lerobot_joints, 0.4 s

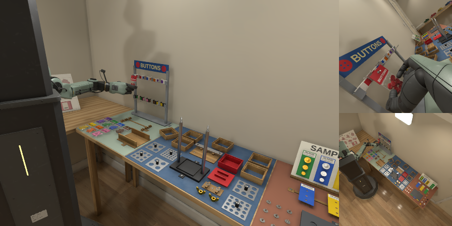R joints 52 20 66 98 62 -8, 329 -655 236, 22 -95 -20, -97 -23 1, 24, tips 22 27 129, 22 86 130, 8 54 76, -14 51 68. Torso joints 737. Base. Camera -827 -32 552, 72 -60 -36, -63 -78 4
{"j1.pos": 52.0, "j2.pos": 20.1, "j3.pos": 66.2, "j4.pos": 97.9, "j5.pos": 62.1, "j6.pos": -8.1, "grip.pos": 21, "thumb_x.pos": 22.3, "thumb_y.pos": 26.6, "thumb_z.pos": 128.8, "index_x.pos": 22.4, "index_y.pos": 85.6, "index_z.pos": 130.2, "middle_x.pos": 8.3, "middle_y.pos": 54.1, "middle_z.pos": 76.5, "ring_x.pos": -13.6, "ring_y.pos": 51.2, "ring_z.pos": 68.4, "t1.pos": 737.4, "forward.pos": 0.0, "left.pos": 0.0, "turn_left.pos": 0.0}

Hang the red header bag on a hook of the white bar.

{"j1.pos": 52.4, "j2.pos": 22.3, "j3.pos": 59.1, "j4.pos": 90.8, "j5.pos": 61.0, "j6.pos": 2.4, "grip.pos": 8, "thumb_x.pos": 22.3, "thumb_y.pos": 31.5, "thumb_z.pos": 126.8, "index_x.pos": 23.3, "index_y.pos": 79.4, "index_z.pos": 128.3, "middle_x.pos": 8.3, "middle_y.pos": 54.1, "middle_z.pos": 76.4, "ring_x.pos": -13.6, "ring_y.pos": 51.0, "ring_z.pos": 68.6, "t1.pos": 737.4, "forward.pos": 0.0, "left.pos": 0.0, "turn_left.pos": 0.0}
